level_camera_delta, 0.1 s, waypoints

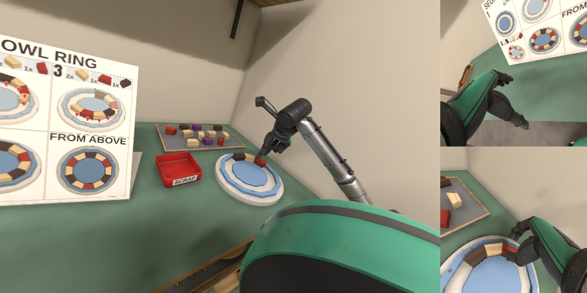R 229 247 475, -16 98 11, 62 1 78, 32, tips 14 22 124, 24 69 126, 7 70 125, -10 43 56, -22 42 51. L -322 191 -25, 0 100 0, 78 1 -63, 96, tips 15 12 123, 21 -106 124, 4 -106 125, -12 -107 122, -28 -104 102. Base. Head -52 18. Camera 316, 12 48 87, 97 -25 0

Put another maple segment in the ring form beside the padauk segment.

R501490523500499500505t501498500i500503500m500503500r500499503l501498505 L500501501499500500500 B500500500 E502501
